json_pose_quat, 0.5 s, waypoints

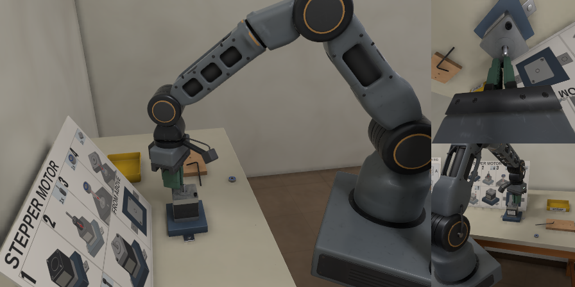R 514 158 103, 0 0 -100, -11 99 0, 7. Base. Camera 138 733 560, 37 -80 -47, -91 -42 -1
{"arm": {"position": [0.514, 0.158, 0.103], "rotation": [0.000, 0.054, -0.999, 0.001], "gripper": 0.007}, "base": [0.000, 0.000, 0.000]}

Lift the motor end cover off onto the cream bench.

{"arm": {"position": [0.513, 0.158, 0.106], "rotation": [0.000, 0.027, -1.000, 0.001], "gripper": 0.022}, "base": [0.000, 0.000, -0.001]}
